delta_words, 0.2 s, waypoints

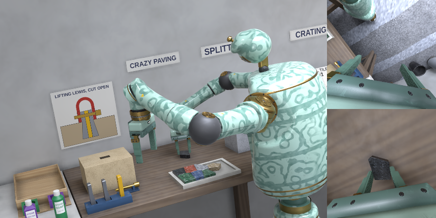R -2 782 2150, 0 100 0, -100 0 -9, 47. L -125 500 1407, 0 100 0, -36 0 -93, 110. Base. Camera 1608, -3 25 97, 99 14 0

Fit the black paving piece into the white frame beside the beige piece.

R up 6 tipaway 0 close 10 L right 0 tipaway 0 B500500500
